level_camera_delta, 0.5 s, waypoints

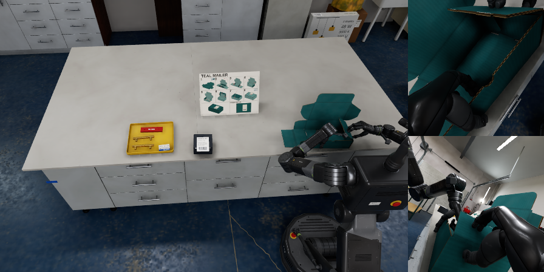R 946 1371 1192, -82 57 2, -56 -82 14, 49, tips 18 13 124, 23 76 125, 6 77 125, -10 40 65, -21 39 59. L 771 1445 1164, -4 99 -15, -31 -16 -94, 45, tips 15 -14 125, 22 -73 124, 6 -75 124, -10 -41 64, -22 -39 59. Base. Camera 1466, 0 76 65, 100 0 0

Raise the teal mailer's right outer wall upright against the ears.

R506502508476522508490t497502502i500503502m500504502r500500498l500500498 L499513495496501502501t500499500i501500501m500498501l500500499 B500500500
